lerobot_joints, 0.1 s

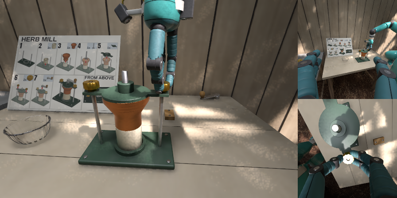R joints 120 67 -103 119 108 -70 113, 397 -168 168, -2 -1 -100, 72 -69 0, 16, tips 0 -17 145, 12 15 146, -12 18 146. L joints 13 44 82 117 -55 104 -109, 247 440 376, 68 -72 -10, -73 -69 0, 126, tips 0 75 145, 12 -74 147, -12 -74 147. Torso joints 468. Base. Head -26 23. Camera 191 -41 234, 83 -41 -39, -44 -90 0
{"right_j1.pos": 120.5, "right_j2.pos": 67.3, "right_j3.pos": -103.3, "right_j4.pos": 119.0, "right_j5.pos": 107.9, "right_j6.pos": -70.5, "right_j7.pos": 112.8, "right_grip.pos": 13, "right_thumb_x.pos": 0.0, "right_thumb_y.pos": -16.9, "right_thumb_z.pos": 144.7, "right_index_x.pos": 11.5, "right_index_y.pos": 14.7, "right_index_z.pos": 146.0, "right_middle_x.pos": -11.5, "right_middle_y.pos": 17.6, "right_middle_z.pos": 146.2, "left_j1.pos": 12.9, "left_j2.pos": 44.2, "left_j3.pos": 82.4, "left_j4.pos": 116.7, "left_j5.pos": -55.1, "left_j6.pos": 103.8, "left_j7.pos": -109.3, "left_grip.pos": 100, "left_thumb_x.pos": 0.0, "left_thumb_y.pos": 75.1, "left_thumb_z.pos": 145.4, "left_index_x.pos": 11.5, "left_index_y.pos": -74.1, "left_index_z.pos": 146.5, "left_middle_x.pos": -11.5, "left_middle_y.pos": -74.1, "left_middle_z.pos": 146.5, "t1.pos": 468.5, "forward.pos": 0.0, "left.pos": 0.0, "turn_left.pos": 0.0, "pan.pos": -26.2, "tilt.pos": 22.8}

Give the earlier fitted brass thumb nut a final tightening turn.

{"right_j1.pos": 120.9, "right_j2.pos": 67.4, "right_j3.pos": -103.9, "right_j4.pos": 118.8, "right_j5.pos": 108.2, "right_j6.pos": -70.2, "right_j7.pos": 113.8, "right_grip.pos": 1, "right_thumb_x.pos": 0.0, "right_thumb_y.pos": 16.1, "right_thumb_z.pos": 125.6, "right_index_x.pos": 11.5, "right_index_y.pos": -10.9, "right_index_z.pos": 133.1, "right_middle_x.pos": -11.5, "right_middle_y.pos": -9.9, "right_middle_z.pos": 133.3, "left_j1.pos": 12.9, "left_j2.pos": 44.1, "left_j3.pos": 82.3, "left_j4.pos": 116.8, "left_j5.pos": -55.2, "left_j6.pos": 103.8, "left_j7.pos": -109.3, "left_grip.pos": 100, "left_thumb_x.pos": 0.0, "left_thumb_y.pos": 75.2, "left_thumb_z.pos": 145.4, "left_index_x.pos": 11.5, "left_index_y.pos": -74.1, "left_index_z.pos": 146.5, "left_middle_x.pos": -11.5, "left_middle_y.pos": -74.1, "left_middle_z.pos": 146.5, "t1.pos": 468.8, "forward.pos": 0.1, "left.pos": 0.0, "turn_left.pos": 0.0, "pan.pos": -26.1, "tilt.pos": 22.8}
